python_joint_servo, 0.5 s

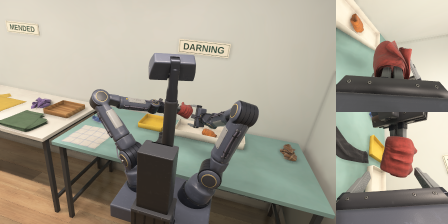R joints -87 6 -71 126 -65 -23 -36, 459 -23 316, 70 67 -26, 33 2 94, 110. L joints 61 27 91 121 -159 0 -173, 472 29 334, 63 -75 -21, -10 -35 93, 4. Torso joints 458. Base. Camera -789 -181 861, 89 22 -40, 28 -96 8
right.servo_j([-1.523, 0.098, -1.239, 2.207, -1.132, -0.410, -0.635])
right.gripper.move(0.110)
left.servo_j([1.057, 0.466, 1.584, 2.112, -2.767, 0.003, -3.028])
left.gripper.move(0.004)
torso.move(0.458)
base.move(0.000, 0.000, 0.000)

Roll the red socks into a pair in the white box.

right.servo_j([-1.345, 0.395, -1.128, 2.085, -1.057, -0.595, -0.511])
left.servo_j([1.059, 0.467, 1.587, 2.113, -2.768, 0.003, -3.029])
